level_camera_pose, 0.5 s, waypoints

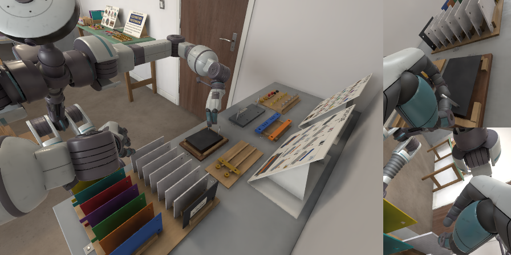R -186 443 443, 31 83 46, -53 -26 81, 4, tips 21 40 153, 24 76 155, 9 54 93. L 124 526 697, 5 99 -15, 14 14 98, 0, tips 24 -46 133, 29 -66 135, 9 -56 79. Base. Camera 584, 4 62 79, 100 -6 0
R454611361531583546447474581004t500500500i500500500m500500500 L531632424505599485514514598000t500500500i500500500m500500500 B500500500

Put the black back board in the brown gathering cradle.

Rm500500501 L531634425506599485512514598000t501494497i501507496
